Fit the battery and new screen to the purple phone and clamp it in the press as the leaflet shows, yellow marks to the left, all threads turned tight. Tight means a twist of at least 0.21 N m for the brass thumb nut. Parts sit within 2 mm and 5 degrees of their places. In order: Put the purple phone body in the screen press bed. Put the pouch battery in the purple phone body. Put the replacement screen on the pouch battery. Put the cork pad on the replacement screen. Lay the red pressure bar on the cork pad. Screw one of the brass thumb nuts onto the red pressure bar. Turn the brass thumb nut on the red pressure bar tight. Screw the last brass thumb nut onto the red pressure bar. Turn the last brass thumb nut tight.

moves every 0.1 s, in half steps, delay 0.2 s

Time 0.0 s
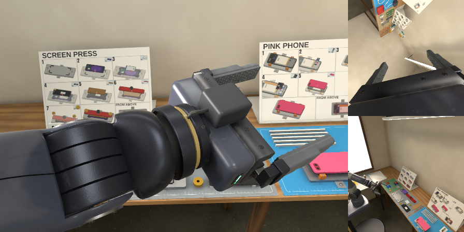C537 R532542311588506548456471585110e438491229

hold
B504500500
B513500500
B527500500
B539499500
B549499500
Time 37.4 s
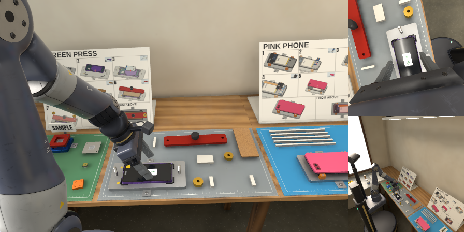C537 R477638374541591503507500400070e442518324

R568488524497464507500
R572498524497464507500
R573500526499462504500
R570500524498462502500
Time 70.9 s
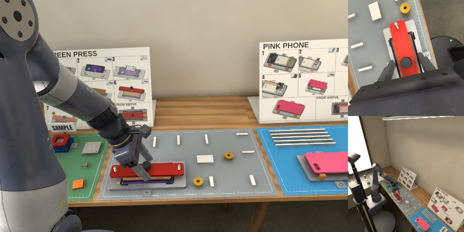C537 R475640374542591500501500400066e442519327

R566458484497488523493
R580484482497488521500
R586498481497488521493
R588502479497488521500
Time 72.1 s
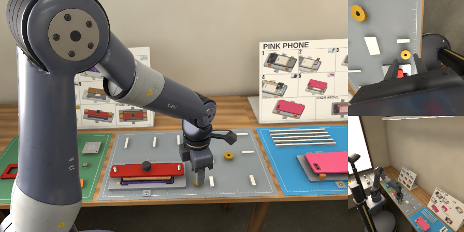C537 R511641365501600501524500403041e464522325

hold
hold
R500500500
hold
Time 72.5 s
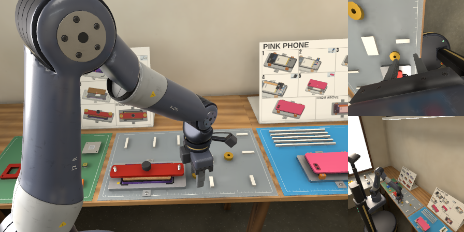C537 R511643365500600500525500403041e466523327

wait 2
R501500520
R502500538
R502500538
R502498530
hold
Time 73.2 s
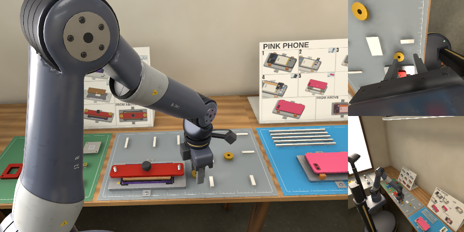C537 R511643369500600500525500403041e467524329

R501500504
hold
hold
hold
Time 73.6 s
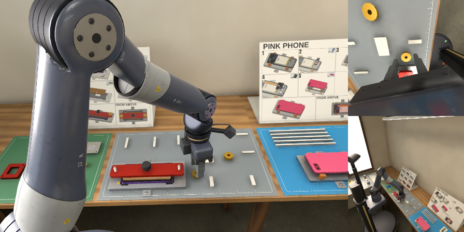C537 R511643373500600500525500403041e468525331

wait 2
R498514500
R498528498
R498530498
R500522498
R500512500
hold
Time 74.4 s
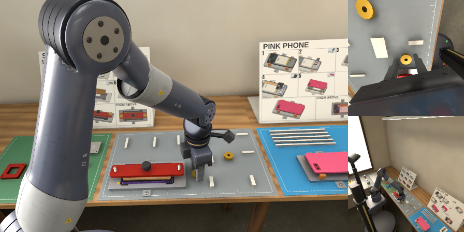C537 R511648373500600500525500403041e470527333

hold
R500500498500500500493
hold
hold
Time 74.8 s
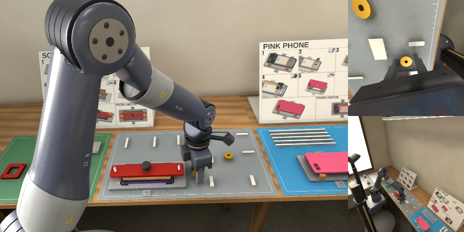C537 R511649373500600500525500403041e471528334

R498498500502500500493
hold
R500500500500500500493
R500500500
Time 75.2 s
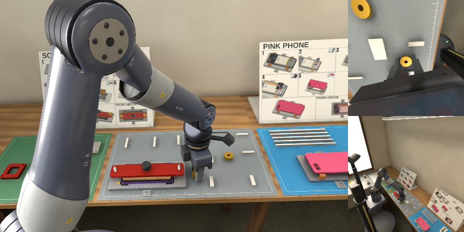C537 R511649373500600500525500403029e471527334

hold
hold
hold
R500480500500494500500
R500458500500488500500
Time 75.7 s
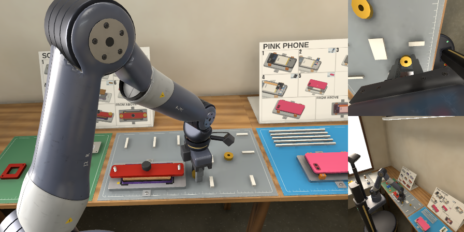C537 R511649373500600500525500403029e471528334

R500446498500480500500
R498444498500470500500
R494444501500466500500
R488446502500466500500
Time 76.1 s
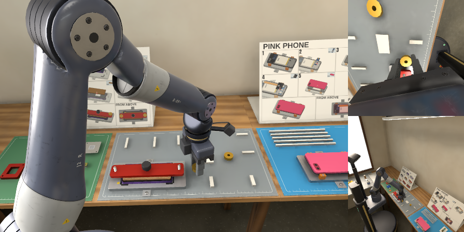C537 R511641373500600500536500407029e467525330

R476454502500466500500
R464466501500466500500
R454486501500466500500
R452506501500466500500
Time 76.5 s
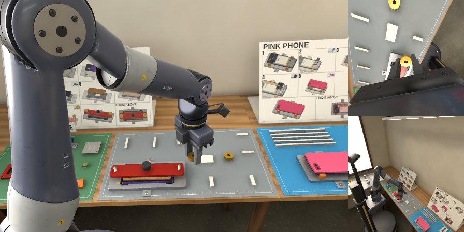C537 R507630373500600500559500419029e460521325

R462522502500470500500
R478530501500474502500
R490528499500482502500
R496518501500480500500
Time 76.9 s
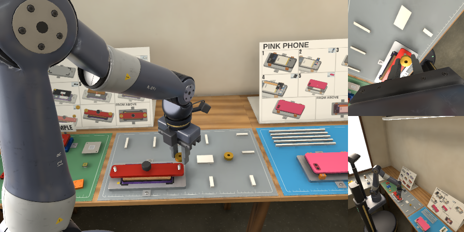C537 R498632374500600500577500436029e456520323

R498508500500448500500
R500502498500414500500
R502500498500398500500
R500498500500394500500
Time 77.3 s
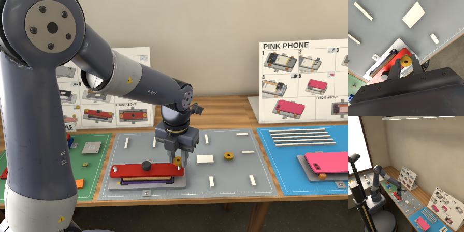C537 R498636374500600500593500463029e457520325

R500498500500390500500
R500500500500390500500
R500500500500392500500
R500500500500394500500
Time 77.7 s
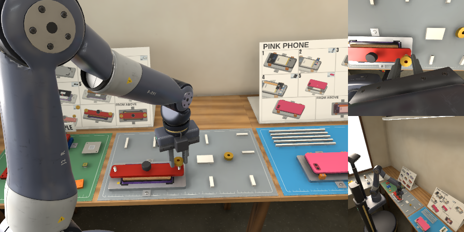C537 R498636374500600500591500541029e457520325

R500498500500394500500
R500498498498390502500
R500498498498392502500
R500500500500392500500
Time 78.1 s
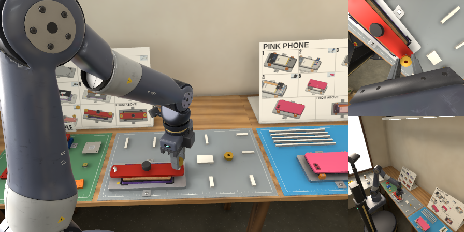C537 R498636374500600500533500594029e457520325

R500500500502394500500
R500500500500400500500
R500498500500436500500
R498498500500478500500
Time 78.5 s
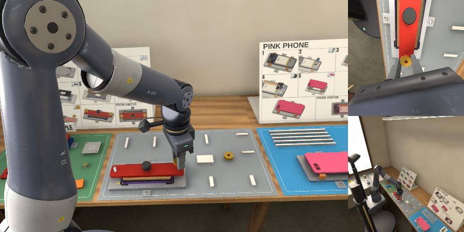C537 R498636374500600500455500589029e457520325

hold
hold
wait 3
R502502500
R502504502500498500500
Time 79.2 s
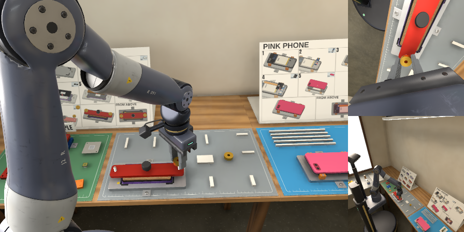C537 R498636374500600500439500580029e457520325

R502510502
R500514500
R500516498
R500516498
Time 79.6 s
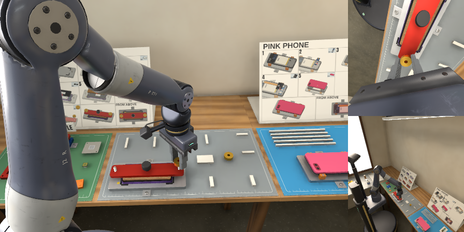C537 R498636374500600500439500579029e458521326

R500510500
hold
hold
hold
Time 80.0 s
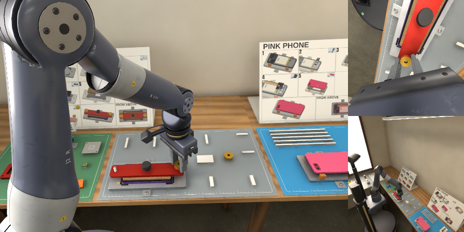C537 R498640374501600500439500579029e459522328

hold
R500502500500548500500
R498502500500594500500
R498502500500610500500
R498502500500610500500
R500502500500614500500
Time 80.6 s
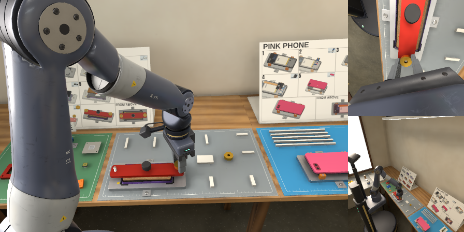C537 R498640374500600500469500595029e459522328

R500502500500614500500
R500502500500612498500
R500502500500614498500
R500502502500614500500
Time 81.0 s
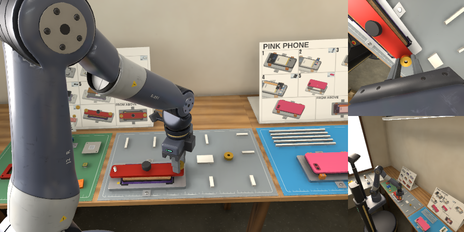C537 R498640374500600500549500587029e459522328

R500502502500612500500
R500502502500612498500
R500502502500614498500
R500502500502612500500
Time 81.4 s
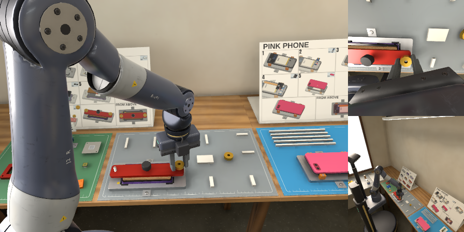C537 R498640374500600500597500523029e459522328

R500502500502612500500
R500502500500612498500
R500502500500614498500
R500502500500614500500
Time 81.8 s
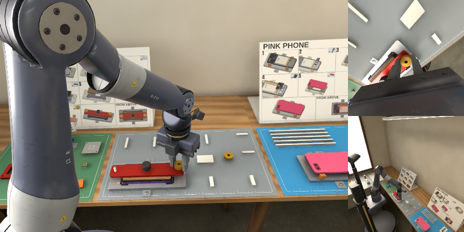C537 R498640374500600500582500443029e459522328

R500502500500612500500
R500502500500614500500
R500502500500612498500
R500502500500614498500
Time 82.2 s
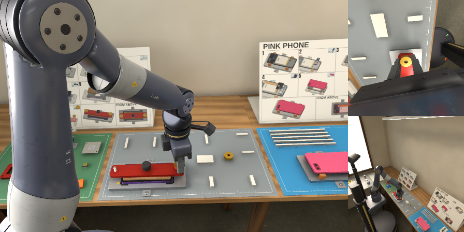C537 R498640374500600500512500401029e459522328

R500502500500612498500
R500502500500612500500
R500502500500614500500
R500502500500612498500
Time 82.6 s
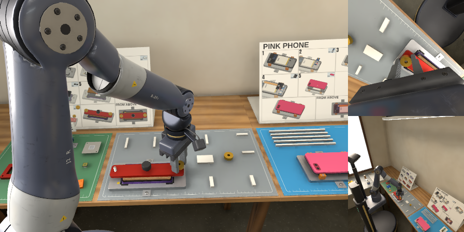C537 R498640374500600500435500424029e459522328

R500502500500612498500
R500502500500614498500
R500502500500606498500
R500502500500566500500
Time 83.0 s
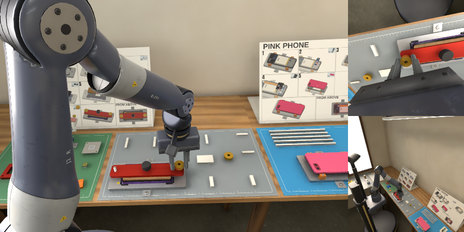C537 R498640374500600500400500498029e459522328

R500502500500526500500
hold
hold
R500502500500496500510
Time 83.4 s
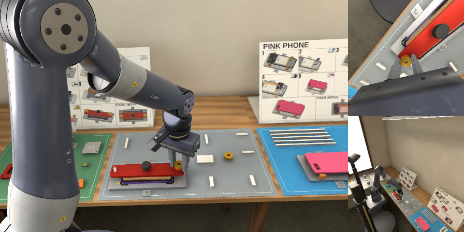C537 R498640374500600500411500546029e460522328

R500500500500486500507
R500500500500450500500
R500498500500412500500
R500498500500392500500
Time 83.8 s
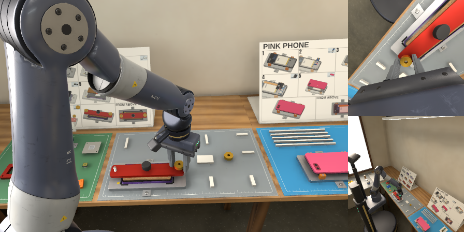C537 R498640374500600500411500545034e460522328

R500500500500390500500
R500500500500390502500
R500498498500390502500
R500498498500392502500
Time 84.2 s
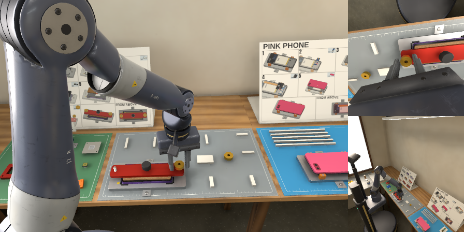C537 R498640374500600500404500472036e459522328

R498500500500390500500
R500500500500388500500
R500498500500390502500
R500498500500390502500
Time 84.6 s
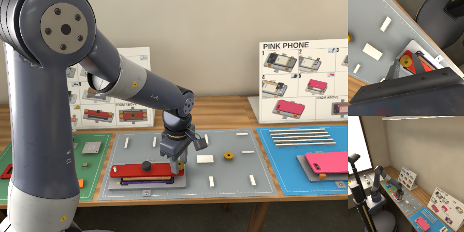C537 R498640374500600500456500410036e459522328

R500500500500390500500
R500500498500390500500
R500498498500392502500
R500498500500390502500
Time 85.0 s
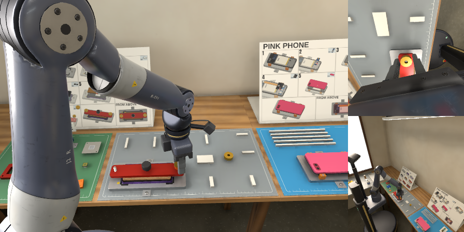C537 R498640374500600500537500407036e459522328

R500498500500390500500
R498500500500390500500
R498500500500390500500
R500500500500390500500
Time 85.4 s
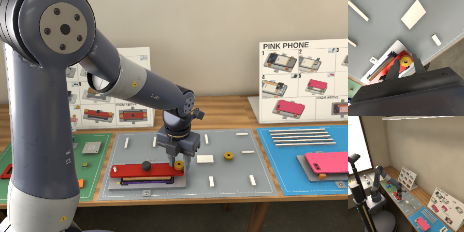C537 R498640374500600500593500464036e459522328

R500498500500390500500
R500498500500392500500
R500498498500392502500
R500500498500392502500
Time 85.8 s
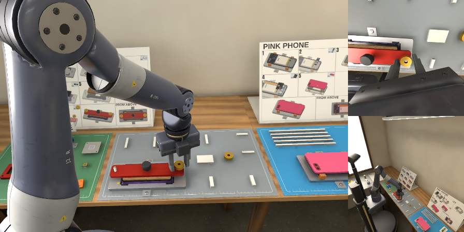C537 R498640374500600500590500544036e459522328

R500500500500390500500
R500500500500388500500
R500498500500390500497
R500498500500392500500
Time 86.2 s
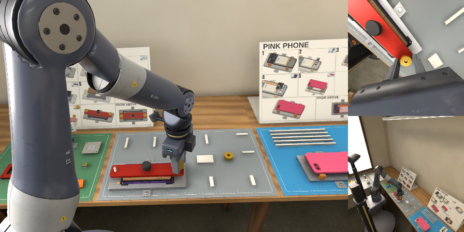C537 R498640374500600500539500592036e459522328

R500498500500396500493
R500500500500432500500
R500500500500480500493
R500500500500538500500
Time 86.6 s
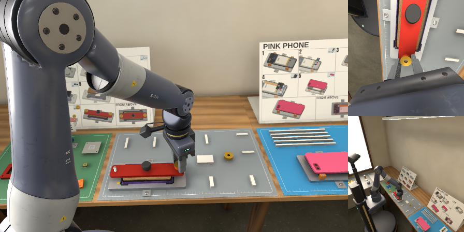C537 R498639374500600500450500586029e459522328

R500500500500588500493
R500500500500610500500
R500500500500612500500
R500500500500612498500
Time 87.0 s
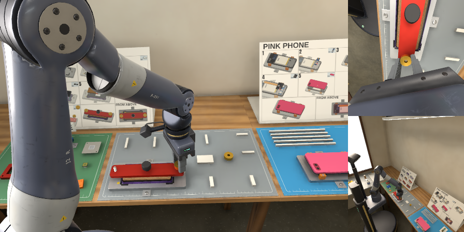C537 R498639374500600500459500591028e459522328

R500500500500610498500
R500500500500612498500
R500500500500612500500
R500500500500610500500
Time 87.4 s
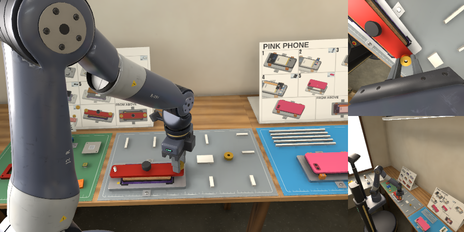C537 R498640374500600500550500587028e459522328

R500500500500610498500
R500500500500610498500
R500500500500610500500
R500500500502610500500
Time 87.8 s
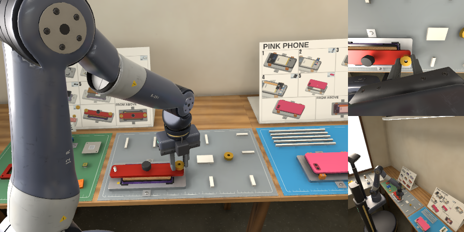C537 R498640374500600500598500520028e459522328

R500500500500612498500
R500500500500610498500
R500500500500614498500
R500500500500614498500
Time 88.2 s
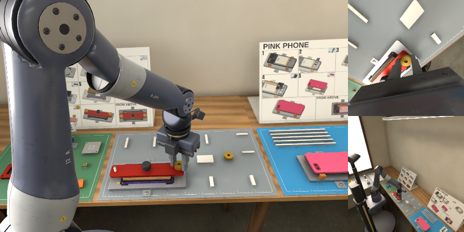C537 R498640374500600500581500442027e459522328

R500500500500612498500
R500500500500612498500
R500500500500610500500
R500500500500612500500
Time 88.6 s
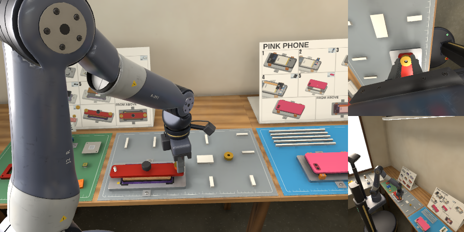C537 R498640374500600500510500401027e459522328

R500500500500612498500
R500500500500610498500
R500500500500612498500
R500500500500614498500
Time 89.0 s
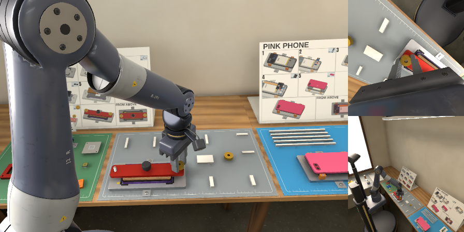C537 R498640374500600500433500425027e459522328

R500500500500612498500
R500500500500610498500
R500500500500602498500
R500500500500564498500
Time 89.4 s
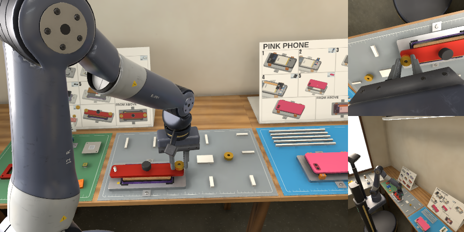C537 R498640374500600500401500490027e459522328

hold
R500500500500504500500
hold
hold
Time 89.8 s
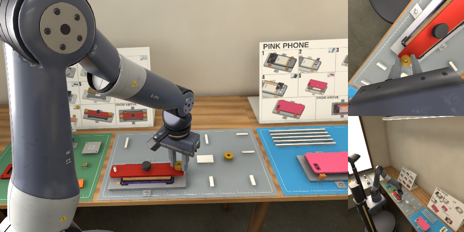C537 R498640374500600500412500547027e459522328

R500500500500496500510
R500500500500486500509
R500500500500450500500
R500500498500412500500
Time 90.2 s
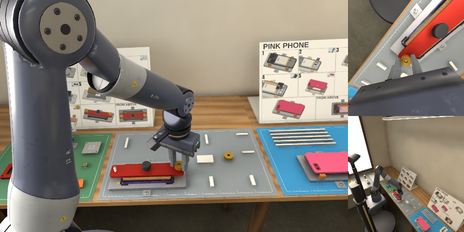C537 R498640374500600500412500547031e459522328

R500500498500392500500
R500500500500388500500
R500500500500390502500
R500500500500390502500
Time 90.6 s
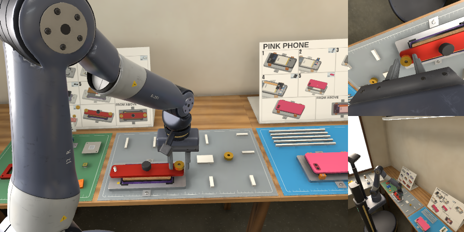C537 R498640374500600500400500503036e459522328

R500498498500390502500
R498498498500390500500
R500500500500388500500
R500500500500390502500
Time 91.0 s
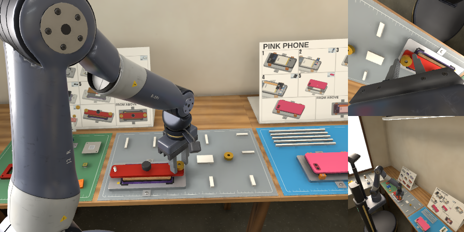C537 R498640374500600500438500422036e459522328

R500500500500392502500
R500498500500390500500
R500498500500392500500
R500500498500390502500
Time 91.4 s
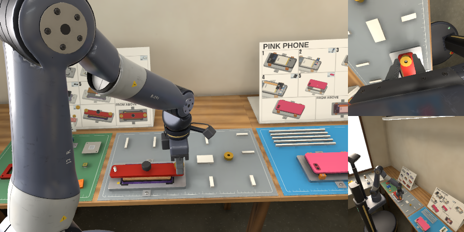C537 R498640374500600500517500401036e459522328

R500500498500390502500
R500500500500390500500
R498498500500390500500
R498500500500390500500
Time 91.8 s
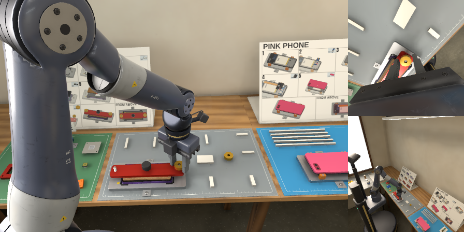C537 R498640374500600500584500445036e459522328

R500500500500390500500
R500500500500390500500
R500498500500390500500
R500498498500390500500
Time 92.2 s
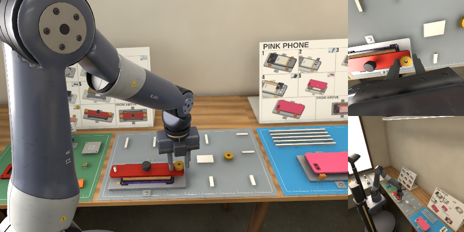C537 R498640374500600500597500525036e459522328

R500500498500390500500
R500500500500390502500
R500500500498390502500
R500500500500392500497
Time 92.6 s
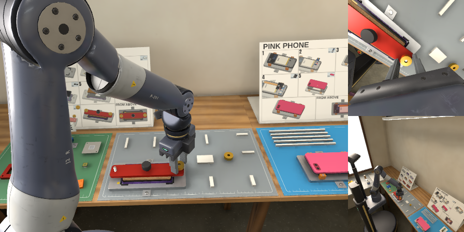C537 R498640374500600500548499588036e459521328

R500498500500390500500
R500498500500396500493
R500500500500432500500
R500500498500478500493
